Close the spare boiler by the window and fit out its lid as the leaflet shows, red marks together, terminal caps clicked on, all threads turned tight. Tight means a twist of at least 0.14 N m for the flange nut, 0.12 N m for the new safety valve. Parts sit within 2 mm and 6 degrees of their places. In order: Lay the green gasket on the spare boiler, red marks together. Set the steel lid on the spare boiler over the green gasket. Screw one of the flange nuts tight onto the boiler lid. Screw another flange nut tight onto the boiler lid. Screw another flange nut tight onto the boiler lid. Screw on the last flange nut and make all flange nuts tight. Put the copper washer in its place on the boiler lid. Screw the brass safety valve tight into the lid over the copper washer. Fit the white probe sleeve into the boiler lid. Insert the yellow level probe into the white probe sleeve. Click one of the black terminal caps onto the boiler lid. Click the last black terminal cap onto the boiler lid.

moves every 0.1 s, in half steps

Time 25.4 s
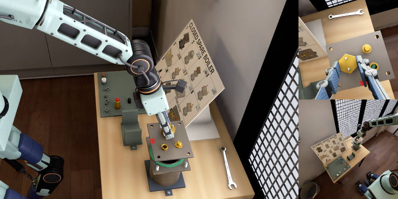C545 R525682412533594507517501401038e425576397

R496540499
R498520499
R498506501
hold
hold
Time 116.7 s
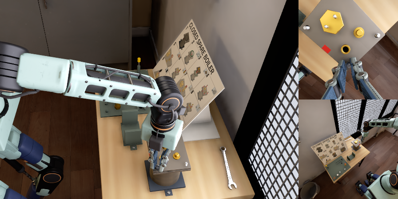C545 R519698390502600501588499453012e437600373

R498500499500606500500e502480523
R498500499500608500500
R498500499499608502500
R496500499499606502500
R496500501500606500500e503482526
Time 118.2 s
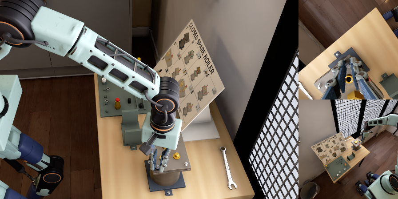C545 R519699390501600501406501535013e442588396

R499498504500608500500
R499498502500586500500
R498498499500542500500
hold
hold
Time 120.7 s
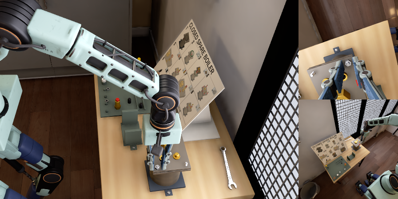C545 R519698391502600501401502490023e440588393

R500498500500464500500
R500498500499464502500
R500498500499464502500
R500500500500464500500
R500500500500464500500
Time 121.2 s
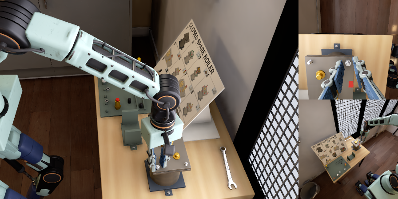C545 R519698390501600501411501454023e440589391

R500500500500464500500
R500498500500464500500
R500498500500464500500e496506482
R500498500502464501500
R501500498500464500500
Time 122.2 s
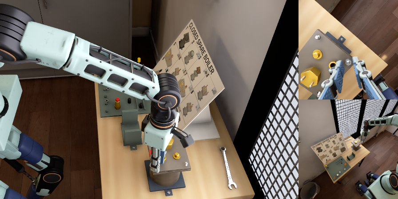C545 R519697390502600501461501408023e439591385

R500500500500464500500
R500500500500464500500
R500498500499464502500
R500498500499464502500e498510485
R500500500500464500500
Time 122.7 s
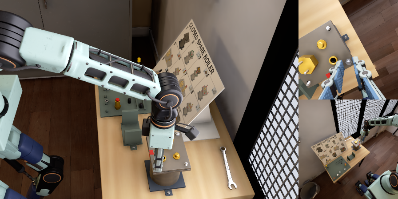C545 R519696390501600501495501400023e438592383

R500500500500464500500
R500498500500464500500
R500498500500464500500
R500498500500464500500
R500500500500464500500
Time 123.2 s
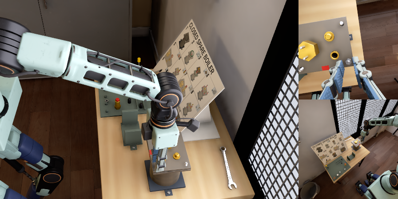C545 R519696390501600501529500404023e438594380

R500500500500464500500
R500500500500464500500
R500498500500464500500
R500498500500464500500e498510485
R500498500500464500500
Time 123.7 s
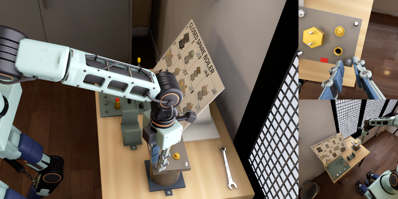C545 R519695390502600501560500420023e437596377

R500500500500468500500
R500500500500480500500
hold
hold
hold
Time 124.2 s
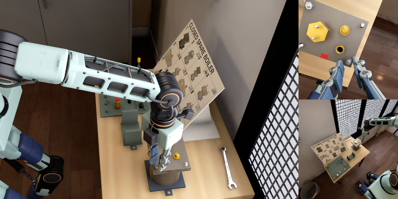C545 R519695390502600501570500428023e437596376

R500500500500484500500
R500498500500468500500
R500498500500464500500
R500500500500464500500
R500500500500464500500
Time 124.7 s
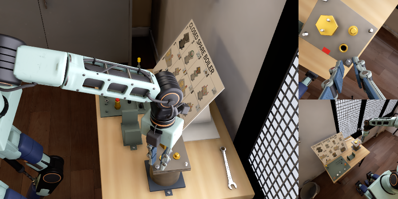C545 R519695390502600501587499451023e436598374

R498500499499464502500
R500498500499464502500e499512487
R502498501500464500500
R500500500500464500500
R499500502500464500500
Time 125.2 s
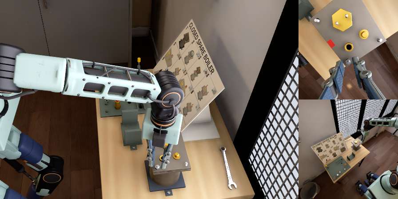C545 R519694390501600501599499484023e436600372

R500500500500464500500
R500498500500464500500
R500498500500466500500
R498500499500466500500
R500500500500478500500
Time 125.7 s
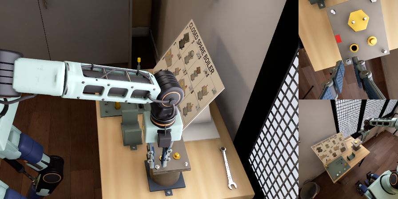C545 R519694390501600501599499516023e436602370

Re500508494
hold
hold
R492490512500504500500
R486478529500506500500
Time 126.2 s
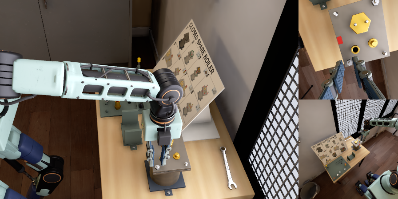C545 R518693392501600501599499515023e436602369

R476468551500506500500
R464466573500508500500
R457466588500512500500
R454468593502514501500e483458533
R452472599501512502500e487462534
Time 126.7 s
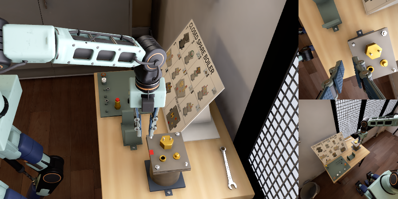C545 R509685411502600501600498507023e431590377

R450476598501512502500e489464539
R452478599502512501500e491466541
R452482599500512500500e492468544
R452488599499512502500
R452494601501512502500
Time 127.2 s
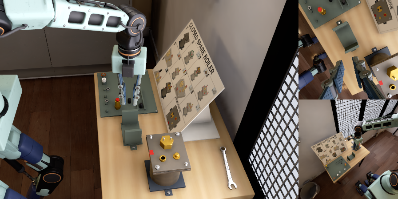C545 R494680441501600500600499494023e428581389

R453500597502512501500
R450506598502512501500
R452514599502512501500e515492545
R453524595502512501500e520500547
R454536593502512501500e528504551
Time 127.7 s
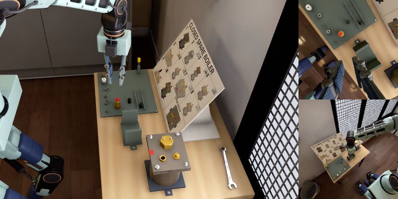C545 R481684468501600500598499483023e431577403

R457546590502512501500e533510555
R461562581502512501500e541518557
R466576572502512501500e544526558
R472590557502512501500e547532554
R481596540501512498500e546538552
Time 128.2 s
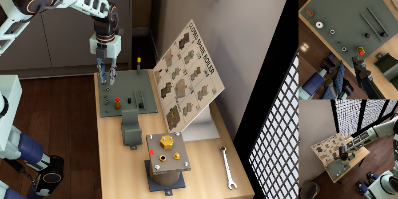C545 R471704487500600500596500471023e443583419

R487596525501512498500
R492588514502510499500
R498570506502506499500
R499550502502504501500
R500524500
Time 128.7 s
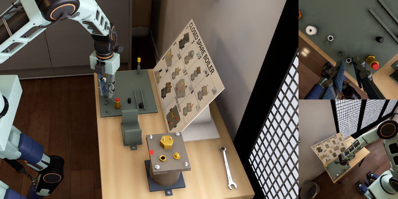C545 R470723490499600501593501464023e452592429

R501508498501500498500
hold
hold
hold
hold
R499506502
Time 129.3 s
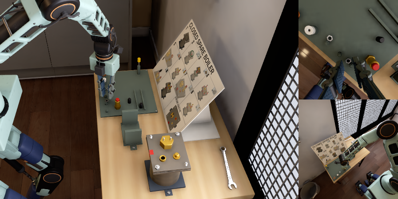C545 R470724490500600501593500464023e452592429

R499514502500498500500
R500524500
R500528500
R500526500
R500520500
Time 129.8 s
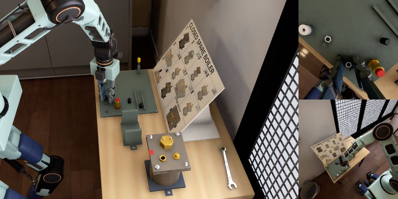C545 R470730490500600501594500465023e454596432

R500510500
hold
R500500500
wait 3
R500500500500500500477
hold
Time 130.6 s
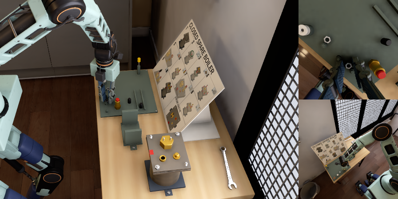C545 R470731490500600501594500465017e455596433

hold
hold
hold
hold
hold
hold
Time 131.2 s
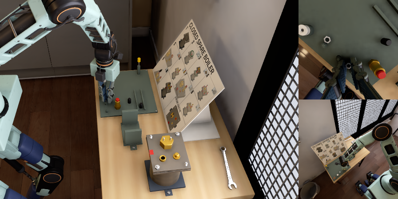C545 R470731490500600501594500465012e455596433

R500484500
R500464500500498500500
R501442498500492500500e484474469
R504428493499484502500
R514414481499474502500
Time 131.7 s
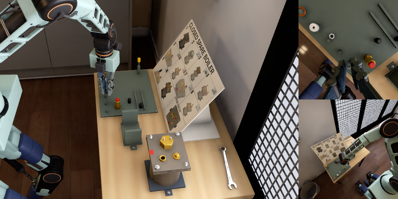C545 R470719489501600501596500471012e451591427

R522408471499466502500
R532408459500464500500
R539414448500464500500e469480431
R544422437499462502500
R551430429499462502500
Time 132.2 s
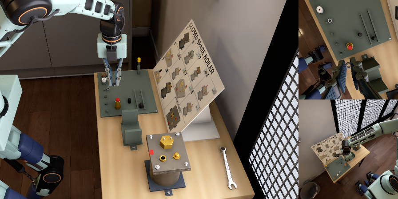C545 R480694475501600502600499508012e442583409

R555438426498464501500
R558446423498464499500
R559452419498462499500e491516442
R558458416500462500500
R560464417499464502500
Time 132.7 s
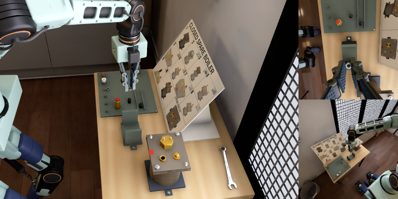C545 R496680454501600502591498541012e437585393

R565468414498464499500
R565474412498464499500
R563478412498464499500
R563484412498462499500e514538464
R563488412498462499500
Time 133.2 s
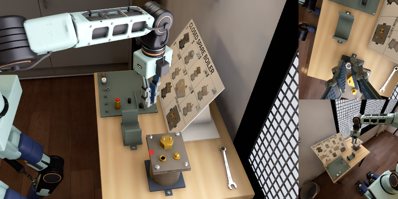C545 R513673430501600501572499570012e439594383

R566494410500464500500
R565500414499464498500
R563508414499464498500
R563516414498464499500
R562532415498464499500e533556492
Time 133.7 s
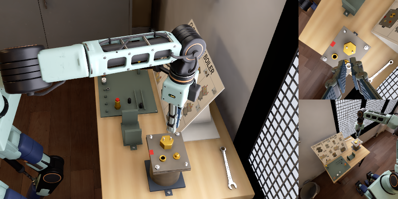C545 R530675406500600502545498589012e446605378

R558546423499462498500e533560492
R546562438499464498500e527556493
R532572459499468498500e519548493
R517564482499480498500e509536490
R506546493499490498500
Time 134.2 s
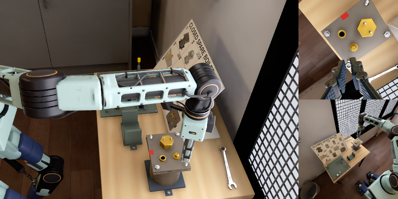C545 R540691393501600502520498598012e453620377

R502522499499496498500
hold
R499502502
hold
hold
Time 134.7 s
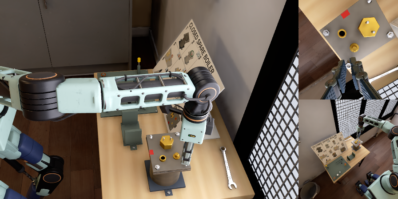C545 R540693393502600501519498598012e453621376

R499508502
R501516502
R502520501
R500518500
R498512499
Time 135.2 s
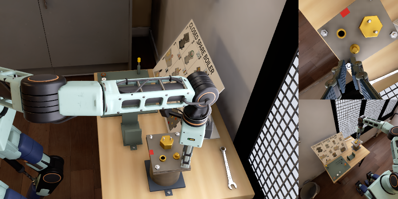C545 R540697393501600501519499598012e453622375

R499504502
hold
hold
R499504502500544500500
R501502504500590500500
R501502504502608501500e504490509
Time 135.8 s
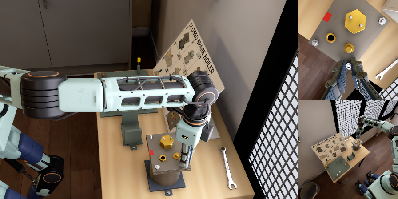C545 R540697394502600501558498581012e453621377

R501502504502608501500
R501502502500608500500
R501502502500608500500e503490511
R501502502500610500500
R502502501500610500500
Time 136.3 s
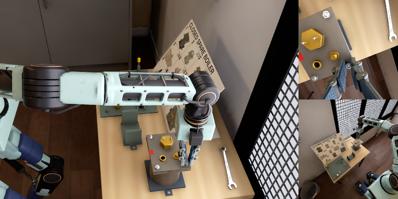C545 R541697394502600501600498504012e454618379

R502502501500610500500e505490512
R502502501500608500500
R501502498500610500500
R501502498500608500500
R501502498500608500500e503492511
